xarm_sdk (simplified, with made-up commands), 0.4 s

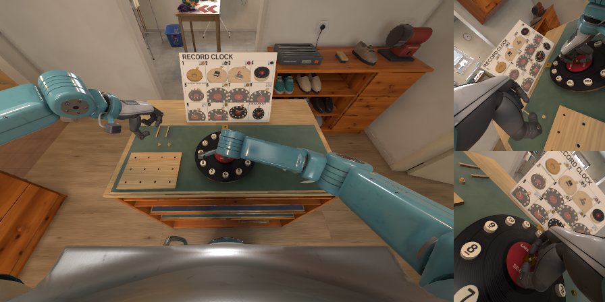R 472 6 38, 0 -1 -100, 100 2 0, 13, tips 18 27 106, 17 66 108, 6 44 63. L 466 246 176, 0 0 -100, -87 49 0, 15, tips 17 -26 106, 17 -68 108, 6 -44 74. Base. Head 0 55. Camera 121 0 551, 57 0 -82, 0 -100 0
right.set_servo_cartesian([471.7, 5.9, 37.9, 179.9, 0.4, 91.4])
right.set_gripper_position(113)
right.move_thumb(17.7, 27.3, 106.4)
right.move_index(17.2, 65.9, 108.4)
right.move_middle(6.4, 44.3, 63.2)
left.set_servo_cartesian([466.0, 246.3, 176.1, -180.0, 0.0, -119.1])
left.set_gripper_position(131)
left.move_thumb(16.8, -25.8, 106.4)
left.move_index(17.2, -67.6, 107.6)
left.move_middle(6.1, -43.6, 73.9)
base.move(0.0, 0.0, 0.0)
head.move(0.0, 54.9)

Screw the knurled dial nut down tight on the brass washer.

right.set_servo_cartesian([471.9, 5.4, 37.2, 180.3, -0.1, 141.3])
right.set_gripper_position(142)
right.move_thumb(17.3, 24.6, 106.4)
right.move_index(17.1, 68.7, 108.0)
right.move_middle(6.4, 43.8, 68.2)
left.set_servo_cartesian([466.0, 245.9, 175.9, -180.0, 0.0, -119.1])
left.set_gripper_position(135)
left.move_thumb(16.7, -25.8, 106.4)
left.move_index(17.1, -67.6, 107.6)
left.move_middle(6.1, -43.9, 73.8)
base.move(-0.1, -0.1, 0.0)
head.move(-0.2, 55.0)
